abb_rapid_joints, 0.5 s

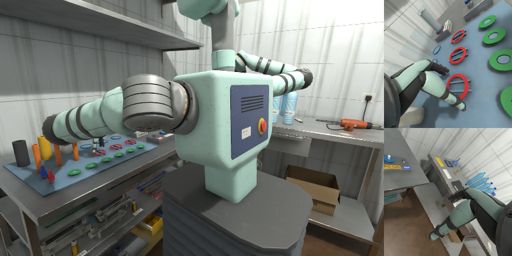R joints 110 139 -80 135 -140 119 -146, 270 -506 313, 0 0 -100, 50 -87 1, 81, tips 13 -10 103, 18 89 104, 3 90 105. L joints 70 36 -55 57 96 -60 -1, 655 127 41, 0 0 -100, -71 70 0, 80, tips 13 7 104, 20 -86 105, 5 -86 105. Torso joints 252. Base. Camera -259 463 393, 64 -72 -26, -75 -67 3
T_ROB_R: MoveAbsJ [110.2,139.1,-80.1,135.2,-140.2,119.1,-145.8], vmax, fine, tool0;
T_ROB_R: g_MoveTo 80.6;
T_ROB_R: Set_thumb [12.6,-10.4,103.3];
T_ROB_R: Set_index [17.8,89.0,104.3];
T_ROB_R: Set_middle [3.4,89.6,105.3];
T_ROB_L: MoveAbsJ [69.7,35.7,-55.4,57.4,96.1,-59.6,-1.1], vmax, fine, tool0;
T_ROB_L: g_MoveTo 80.1;
T_ROB_L: Set_thumb [12.7,7.1,104.2];
T_ROB_L: Set_index [19.9,-85.6,105.5];
T_ROB_L: Set_middle [5.3,-85.6,105.4];
Set_torso [251.9];
Set_base [0.0,0.0,0.0];

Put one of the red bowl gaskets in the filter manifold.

T_ROB_L: MoveAbsJ [68.9,34.5,-55.3,55.7,95.5,-58.3,-2.9], vmax, fine, tool0;
T_ROB_L: g_MoveTo 80.6;
T_ROB_L: Set_thumb [12.8,7.7,104.6];
T_ROB_L: Set_index [19.8,-85.7,105.6];
T_ROB_L: Set_middle [5.3,-85.4,105.4];
